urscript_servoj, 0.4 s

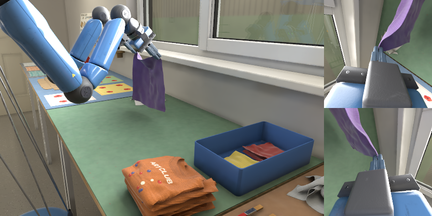R joints -17 25 121 -13 -103 -80, 613 -100 1074, 70 -1 -71, 71 -1 70, 2. L joints -14 25 122 -10 -103 -82, 617 116 1078, 70 -1 -71, -71 1 -70, 2. Torso joints 638. Base. Camera 32 -1035 1209, 52 80 -32, 84 -54 0
servoj([-0.3021, 0.4350, 2.1181, -0.2224, -1.7910, -1.3964]) # right
rq_move(249) # right
servoj([-0.2520, 0.4416, 2.1263, -0.1735, -1.7984, -1.4385]) # left
rq_move(250) # left
set_torso([0.638])
set_base([0.000, 0.000, 0.0000])

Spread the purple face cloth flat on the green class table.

servoj([-0.3019, 0.4344, 2.1185, -0.2224, -1.7898, -1.3965]) # right
rq_move(255) # right
servoj([-0.2522, 0.4412, 2.1264, -0.1739, -1.7974, -1.4383]) # left
rq_move(249) # left
set_base([0.000, 0.000, 0.0002])
